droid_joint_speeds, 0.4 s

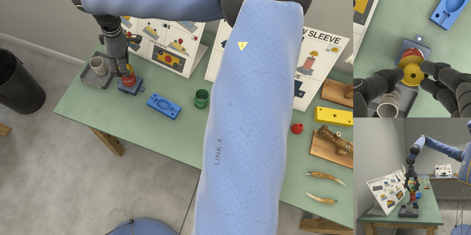R joints 116 2 -120 90 -61 26 -11, 767 149 143, -1 1 -100, -99 -15 1, 24, tips 0 -24 176, 15 21 177, -15 24 177. Torso joints 626. Base. Camera 285 -169 901, 38 10 -92, 21 -98 -2

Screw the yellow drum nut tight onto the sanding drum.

[-0.18, 0.09, 0.27, -0.02, -0.29, -0.19, 1.78, 0.94, 0.000, 0.000, 0.000, 0.000, 0.000, 0.000, 0.000, 0.000, 0.000, 0.000, 0.000, 0.000, 0.000]
